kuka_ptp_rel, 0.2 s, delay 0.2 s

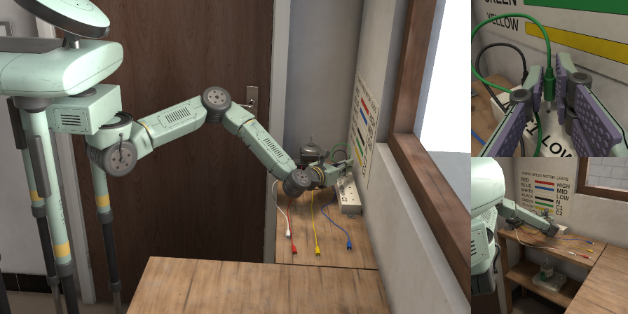R joints -50 105 124 92 -15 -82 56, 909 310 84, 63 77 -5, 77 -64 1, 12. Torso joints 589. Base. Camera 777 -1150 769, -15 89 -42, 99 17 1

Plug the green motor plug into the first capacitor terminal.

PTP_REL {A1 0.12, A2 -0.62, A3 0.31, A4 -0.18, A5 0.49, A6 -0.19, A7 -0.34}
GRIP(0.0)
